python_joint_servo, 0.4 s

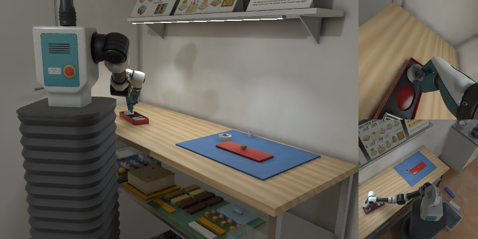R joints 49 -10 51 10 -74 -29, 645 -86 51, -11 -4 -99, 81 57 -11, 0, tips 15 39 124, 16 56 126, 7 45 63, -10 43 56, -22 42 51. Torso joints 403. Base. Camera -1308 -560 500, 97 9 -25, 9 -100 1
arm.servo_j([0.860, -0.169, 0.885, 0.170, -1.284, -0.515])
arm.gripper.move(0.000)
arm.move_thumb(0.015, 0.039, 0.124)
arm.move_index(0.016, 0.056, 0.126)
arm.move_middle(0.007, 0.045, 0.063)
arm.move_ring(-0.010, 0.043, 0.056)
arm.move_little(-0.022, 0.042, 0.051)
torso.move(0.403)
base.move(0.000, 0.000, 0.000)

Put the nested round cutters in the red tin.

arm.servo_j([0.832, -0.162, 0.899, 0.205, -1.225, -0.536])
arm.move_thumb(0.018, 0.050, 0.120)
arm.move_index(0.018, 0.044, 0.121)
arm.move_ring(-0.010, 0.042, 0.056)
arm.move_little(-0.021, 0.042, 0.051)
